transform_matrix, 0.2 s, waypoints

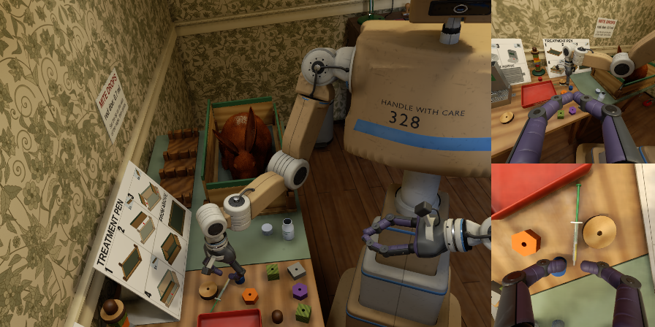R 392 -468 39, -1 0 -100, -2 -100 0, 20, tips 0 -19 130, 0 18 131. L 385 -88 338, -4 -93 -36, -99 -2 15, 0, tips 0 7 146, 0 -6 146. Base. Camera 964 -30 984, -69 -39 -61, -40 91 -12
right matrix: 1.000 -0.015 -0.009 0.392 -0.015 -1.000 0.004 -0.468 -0.009 -0.004 -1.000 0.039; gripper: 0.020; thumb: 0.000 -0.019 0.130; index: 0.000 0.018 0.131
left matrix: 0.146 -0.989 -0.036 0.385 -0.364 -0.019 -0.931 -0.088 0.920 0.149 -0.363 0.338; gripper: 0.000; thumb: 0.000 0.007 0.146; index: 0.000 -0.006 0.146
base: 0.000 0.000 0.000

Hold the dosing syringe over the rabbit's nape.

right matrix: 1.000 -0.015 -0.002 0.393 -0.015 -1.000 -0.003 -0.469 -0.002 0.003 -1.000 0.036
left matrix: 0.145 -0.989 -0.037 0.385 -0.365 -0.019 -0.931 -0.088 0.920 0.149 -0.363 0.338; thumb: 0.000 0.004 0.145; index: 0.000 -0.003 0.145
